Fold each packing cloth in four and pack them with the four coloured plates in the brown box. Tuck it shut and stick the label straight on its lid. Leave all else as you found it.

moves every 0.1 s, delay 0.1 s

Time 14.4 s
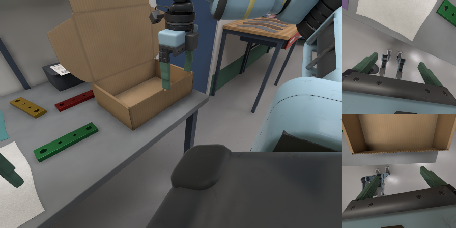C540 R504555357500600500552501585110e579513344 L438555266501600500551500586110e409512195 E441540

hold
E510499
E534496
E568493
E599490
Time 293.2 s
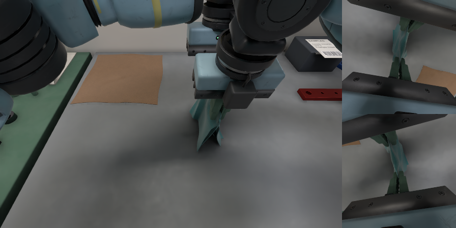C550 R521560303499599514600500504004e598504281 L521562323501599486400500495004e453518293 E500550

R498483500500484500500 L490483497500485500500
R498485500500484500500 L488485496499484500500
R497486500500484500500 L486486496499483500500
R497487500500483500500 L485487496500483500500e479490499
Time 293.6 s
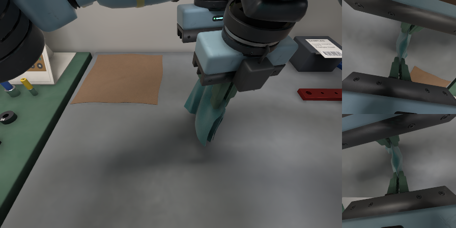C550 R520554303497599514597500524004e598504281 L517555322503599487403500476004e448516293 E500550

R498488500500483500500 L485488495500483500500e478490498
R499489500500484500500 L485489495500483500500e479491498
R498490500500484500500 L486490495500484500500e481492498
R498491500500483500500 L488491496500484500500e483492497
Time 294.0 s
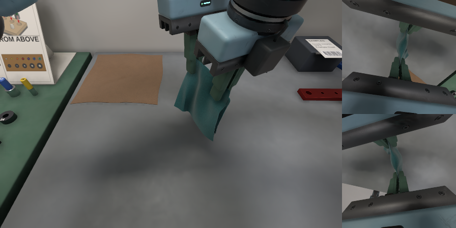C550 R520548303493599512588500548004e599504281 L510550320507599488412500452004e439511292 E500550

R498491500500483500500 L490491496499483500500
R498491500500484500500 L490491495499483500500
R498491501500484500500 L490491495500484500500
R498492502500483500500 L491491494500484500500
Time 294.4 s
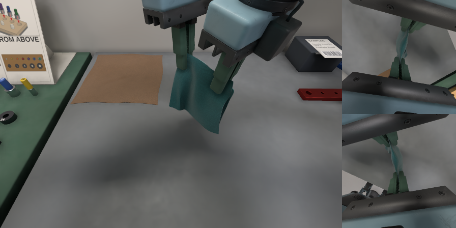C550 R519544303490599510573500568004e598505281 L505546318510599490427500431004e432509291 E500550

R498492502501483500500e498500501 L492491494500483500500
R498492502501484500500e498500501 L492492494500483500500
R498492502500484500500e497501502 L492492493500483500500
R498493503500483500500e496502503 L492493493500483500500
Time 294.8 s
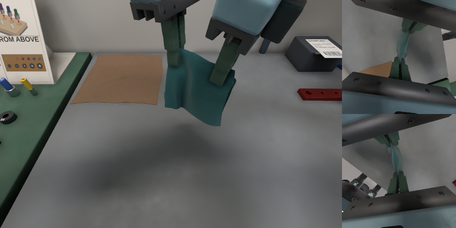C550 R518540303488599508554500584004e598505282 L502542315512599493446500416004e426505289 E500550

R498494504500483500500e496502503 L493494493500484500500
R498494504500484500500 L493494493500484499500
R498494504500484499500 L494494492499483499500e489491493
R498495505500483499500e495498501 L494494492499483500500e491489492
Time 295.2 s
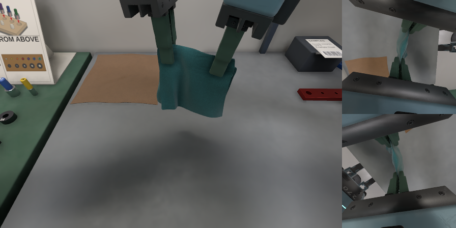C550 R517537305486599504531500595004e596506283 L499539312514599496469501405004e421502287 E500550

R498496505500484500500e496498501 L495495492500484500500
R498496504500486500500e496500502 L495496492500486500500
R499497503500489500500 L497497494500489500500
R499499502500493500500 L498499497500493500500
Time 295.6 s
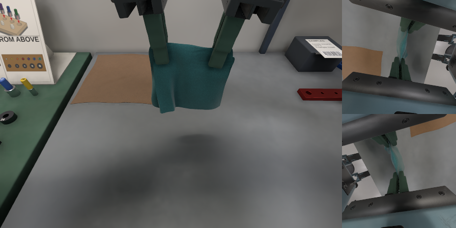C550 R516535307486599501508500600004e594506284 L496537308514599499493500400004e417498283 E500550

R500500502501496500500
L499500499500499500500
R500500500500500500500
L500499500
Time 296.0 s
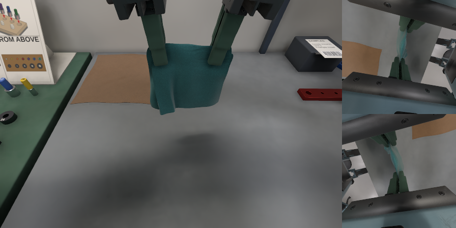C550 R516535307486599501500499600004e593507285 L496537307514599500499500400004e416497283 E500550

hold
hold
hold
hold
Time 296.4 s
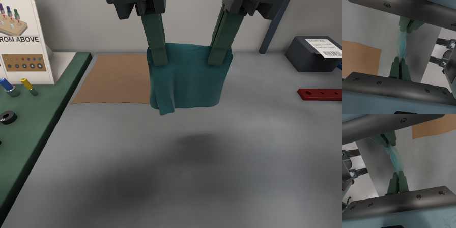C550 R516535307486599500501500600004e593507285 L496537307514599500499500400004e416497283 E500550

hold
hold
hold
hold
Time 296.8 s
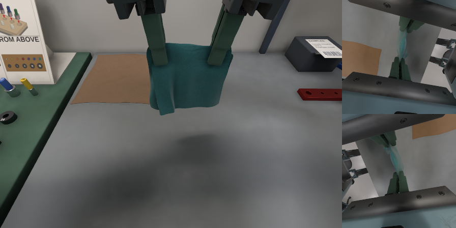C550 R516535307486599500501500600004e593507285 L496537307514599500499500400004e416497283 E500550

hold
hold
hold
hold
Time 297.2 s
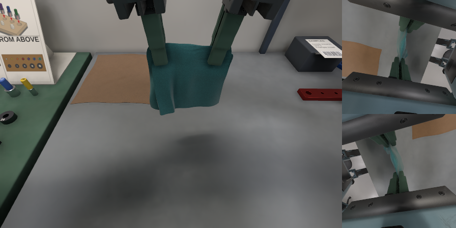C550 R516535307486599500501500600004e593507285 L496537307514599500499500400004e416497283 E500550

hold
hold
hold
hold
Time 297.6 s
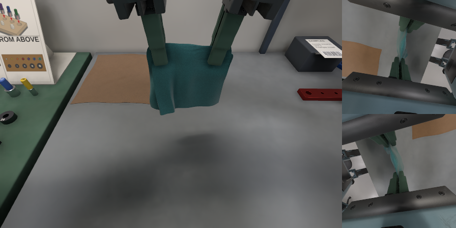C550 R516535307486599500501500600004e593507285 L496537307514599500499500400004e416497283 E500550

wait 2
B500499500
B500497500
B499494500
B499492500
B498490500
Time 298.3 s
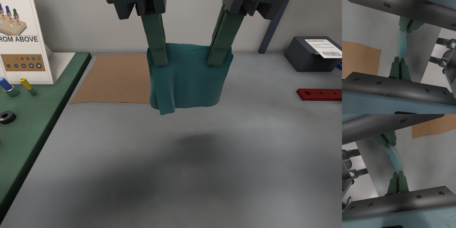C550 R516535307486599500501500600004e594507285 L496537307515599500499500400004e417497283 E500550

B498488500
B498485500
B498483500
B497482500
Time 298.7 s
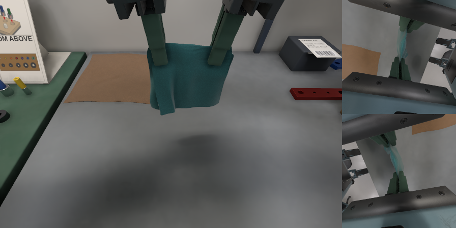C550 R516535307486599500501500600004e593507285 L496537307515599500499500400004e416497283 E500550

B497480500
B497478500
B497476500
B496474500
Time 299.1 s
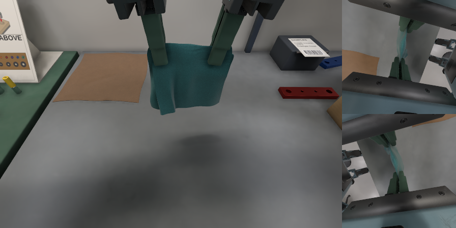C550 R516535307486599500501500600004e595507285 L496537307515599500499500400004e418497283 E500550

B496472500
B496471500
B496470500
B495468500
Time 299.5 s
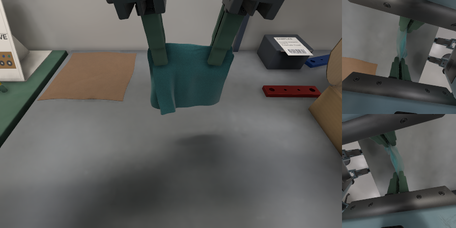C550 R516535307486599500501500600004e593507285 L496537307515599500499500400004e416497283 E500550

B495467501
B495466501
B495464500
B495463500
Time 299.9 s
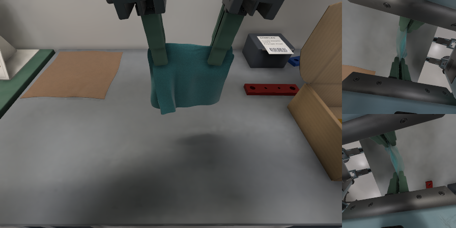C550 R516535307486599500501500600004e593507285 L496537307514599500499500400004e416497283 E500550

B495463500
B494462500
B494461500
B494460500
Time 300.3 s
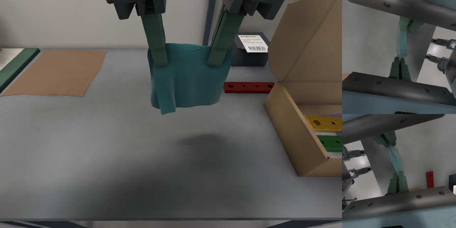C550 R516535307486599500501500600004e595507284 L496537307515599500499500400004e418497282 E500550

B494460500
B494460500
B494460500
B494459500
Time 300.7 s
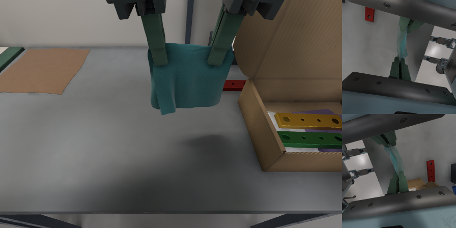C550 R516535307486599500501500600004e595507285 L496537307514599500499500400004e418497282 E500550

B495459500
B495460500
B494461500
B494461501
